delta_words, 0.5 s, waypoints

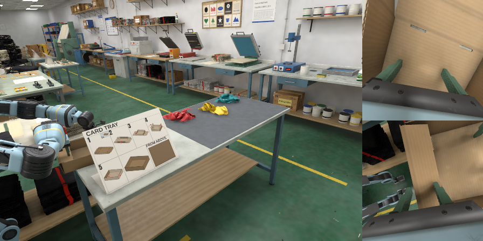R -668 603 999, -16 94 31, 85 -2 53, 55. L -532 658 1167, 15 98 12, 64 0 -77, 100. Base. Camera 1474, -2 40 92, 100 5 0

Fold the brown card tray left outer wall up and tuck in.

R right 7 down 44 away 4 tipnear 1 tipleft 1 close 6 L left 2 down 13 near 3 tipnear 1 ccw 1 B500500500
